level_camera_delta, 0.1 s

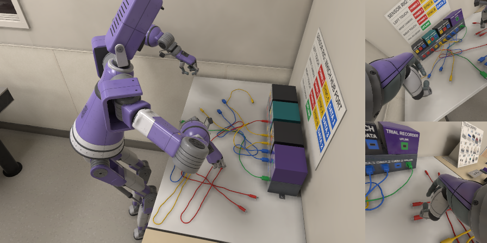R 137 994 768, 29 94 16, 47 0 -88, 10, tips 18 29 107, 17 65 108, 7 43 74, -10 40 66. L 21 852 1255, 17 98 -7, -92 19 34, 7, tips 17 -31 106, 18 -63 108, 6 -43 74, -10 -40 66. Base. Camera 1041, -2 69 72, 100 3 0

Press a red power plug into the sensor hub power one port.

R502502502500500500500t500500500i500500499m500500500r500500500 L500500500t500500500i500500500m500500500r500500500 B500500500
